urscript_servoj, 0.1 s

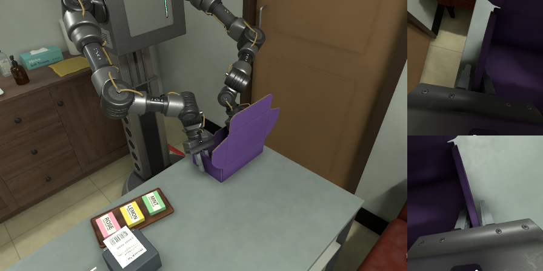R joints 56 16 -90 80 -62 -57 144, 551 -127 806, 45 -12 -88, -6 -99 10, 22. L joints 58 14 -93 79 -61 -55 144, 554 121 806, 46 12 -88, 4 -99 -11, 21. Torso joints 848. Base. Camera 1193 -676 1609, -60 52 -61, 68 73 -5
servoj([0.9798, 0.2712, -1.5714, 1.4017, -1.0783, -0.9892, 2.5130]) # right
rq_move(204) # right
servoj([1.0107, 0.2512, -1.6281, 1.3856, -1.0568, -0.9568, 2.5203]) # left
rq_move(207) # left
set_torso([0.848])
set_base([0.000, 0.000, 0.0000])

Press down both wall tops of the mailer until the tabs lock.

servoj([0.9705, 0.2548, -1.5986, 1.3619, -1.0336, -1.0053, 2.4887]) # right
rq_move(190) # right
servoj([1.0008, 0.2384, -1.6519, 1.3520, -1.0063, -0.9673, 2.4955]) # left
rq_move(190) # left
set_torso([0.846])
